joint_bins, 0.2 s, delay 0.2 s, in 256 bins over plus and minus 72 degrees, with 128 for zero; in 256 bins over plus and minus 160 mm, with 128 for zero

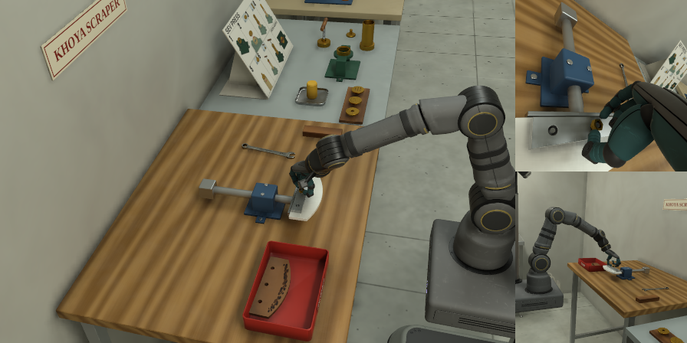R joints -3 10 6 107 -42 47 77, 513 -6 76, -1 0 -100, 74 -68 0, 11, tips 14 23 91, 14 56 92, 5 36 60. Torso joints 462. Base. Camera 272 1031 1023, 25 -73 -63, -96 -28 -6

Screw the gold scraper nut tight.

143 129 135 128 170 124 61 34 128 128 128 128 128 128 128 128 128 128 128 128 128
